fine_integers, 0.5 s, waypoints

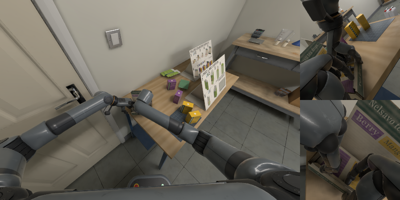R 551 17 30, -27 1 -96, 96 -5 -26, 6, tips 17 31 122, 25 62 123, 6 44 71, -13 40 64. L 548 116 56, 5 -16 -99, -31 94 -17, 24, tips 16 -18 124, 26 -75 125, 6 -44 75, -13 -41 67. Base. Camera 127 -4 639, 66 -3 -75, -4 -100 0
55127,1716,2956,-21285,-20272,2815,566,1712,3064,12241,2487,6170,12326,560,4388,7123,-1316,4011,6360,54816,11560,5590,-4910,30663,-2622,2433,1647,-1839,12410,2606,-7472,12472,560,-4372,7465,-1313,-4053,6661,0,0,0

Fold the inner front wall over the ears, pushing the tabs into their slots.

55237,1719,2939,-21285,-20272,2818,333,1780,3366,12184,2497,6029,12355,560,4388,7112,-1310,4012,6399,54719,11648,5086,-4878,30719,-2447,2335,1659,-1840,12412,2605,-7264,12503,560,-4391,7445,-1317,-4053,6671,-1,-1,-1
